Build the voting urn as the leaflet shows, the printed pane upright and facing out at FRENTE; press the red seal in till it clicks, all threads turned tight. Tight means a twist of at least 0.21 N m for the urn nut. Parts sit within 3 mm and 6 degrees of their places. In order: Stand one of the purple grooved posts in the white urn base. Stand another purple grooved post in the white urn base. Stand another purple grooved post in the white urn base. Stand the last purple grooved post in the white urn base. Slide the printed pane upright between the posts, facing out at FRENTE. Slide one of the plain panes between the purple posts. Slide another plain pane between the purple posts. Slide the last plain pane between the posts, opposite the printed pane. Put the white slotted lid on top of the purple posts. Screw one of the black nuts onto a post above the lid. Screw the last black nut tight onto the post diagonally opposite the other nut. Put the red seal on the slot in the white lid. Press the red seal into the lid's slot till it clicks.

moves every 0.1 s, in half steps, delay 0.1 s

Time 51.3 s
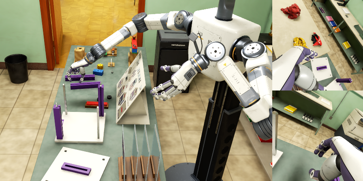C533 R418743650485596478401487511040t515519624i523574625m506575625r490540566l478539560e513668702 L523645498427549548531462587096t515512623i521394624m504394625r487393622l472396602e621666466

R482550574483560497500
R486548572483562497500
R491544569484562498500
R491540566487560499500
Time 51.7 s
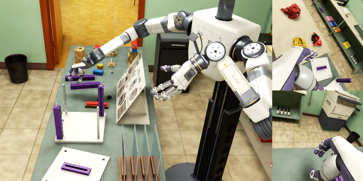C533 R414753665478594474414494551040t515519624i523574625m506575625r490540566l478539560e515676700 L523645498427549548531462587096t515512623i521394624m504394625r487393622l472396602e621666466

R493538565490560499500e498534472
R495538561491562501500e495534467
R494534559492562503500
R496532555495560503500
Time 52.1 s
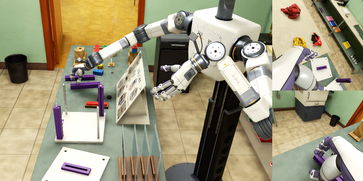C533 R412760677468592478441499581040t515519624i523574625m506575625r490540566l478539560e515683695 L523645498427549548531462587096t515512623i521394624m504394625r487393622l472396602e622666467

R498528552498556504500
R499524542498548504500
R499518532498536504500
R499510520498522501500
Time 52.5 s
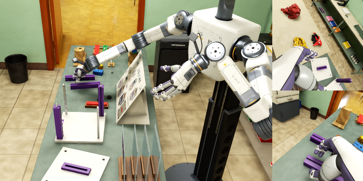C533 R412765687460591488473500596040t515519624i523574625m506575625r490540566l478539560e513689687 L523645498427549547531462587096t515512623i521394624m504394625r487393622l472396602e622666467

R501504509500510500500
hold
R500500500
hold
R500502500
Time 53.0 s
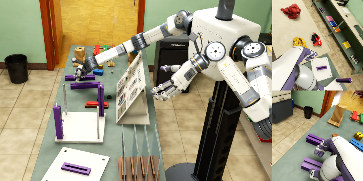C533 R411766689459591491480500598040t515519624i523574625m506575625r490540566l478539560e512691684 L523645498427549548531462587096t515512623i521394624m504394625r487393622l472396602e622666467

R500512500
R500526500
R500538500
R500544500
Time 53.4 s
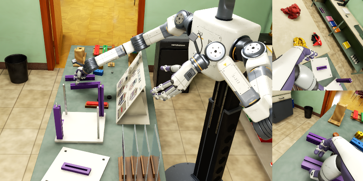C533 R412769689459591491479500598040t515519624i523574625m506575625r490540566l478539560e511692682 L523645498427549548531462587096t515512623i521394624m504394625r487393622l472396602e622666467

R500540500
R500532500
R500518500
hold
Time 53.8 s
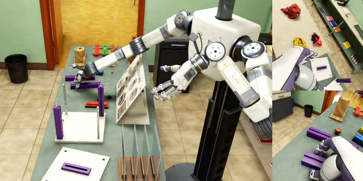C533 R412776689459591491479500598040t515519624i523574625m506575625r490540566l478539560e510694676 L523645498427549547531462587096t515512623i521394624m504394625r487393622l472396602e622666467

hold
hold
Rt500505500i500496500m500496500
hold
Ri500496500m500495500
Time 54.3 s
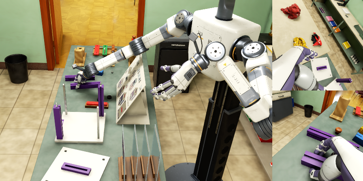C533 R411777689459591491479500598036t515522624i523573625m506573625r490540566l478539560e510695675 L523645498427549548531462587096t515512623i521394624m504394625r487393622l472396602e622666467

Rt500504500i500496500m500496500
Rt500503500i500496500m500496500
Rt500503500i500496500m500496500
Rt500499500i500501500m500498500
Rt500504499i500499499r500500499l501500499
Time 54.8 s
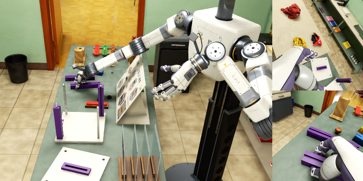C533 R411777689459591491479500598028t515525624i523568625m506568625r490540566l478539560e510695675 L523645498427549548531462587096t515512623i521394624m504394625r487393622l472396602e622666467

Rt501508498i500498499m500498499r500500497l501500497
hold
Ri500497500r500500497l501500497
Rt500506499m500497499r500500497l501500497
Rr500500497
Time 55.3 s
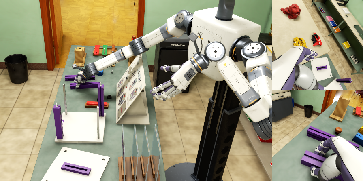C533 R411777689459591491479500598027t515526624i524568625m506568625r490540563l479539557e510695675 L523645498427549548531462587096t515512623i521394624m504394625r487393622l472396602e622666467

Rr500500497l500500498
hold
R500498500r500501498l500501498
R502482499
R503460501
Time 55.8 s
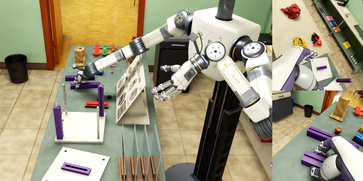C533 R411777689459591491479500598027t515526624i524568625m506568625r491540559l479539554e510695675 L523645498427549548531462587096t515512623i521394624m504394625r487393622l472396602e622666467

R506436501r499501499l500501499
R507420503e514464568
R511412502e512456569
R514412503
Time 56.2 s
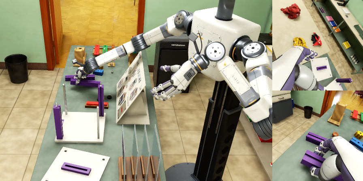C533 R412766689459591491480500598027t515526624i524568625m506567625r490541558l479541552e512691685 L523645498427549548531462587096t515512623i521394624m504394625r487393622l472396602e622666467

R517414503
R517414503
R518408505
R518406505
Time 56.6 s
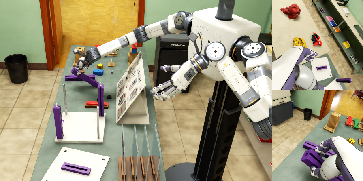C533 R415752689459591491480500598027t515526624i524567625m506568625r490541558l479541552e515682696 L523645498427549548531462587096t515512623i521394624m504394625r487393622l472396602e622666467

R515402504e506434544
R510406501e502434535
R507420500
R504442499
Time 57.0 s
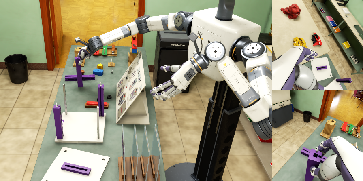C533 R418731690458591491479500598027t515526624i524567625m506568625r490541558l479541552e517670705 L523645498427549548531462587096t515512623i521394624m504394625r487393622l472396602e621666467

R503470501t502507499i499497499m500496499r500501499
hold
hold
hold
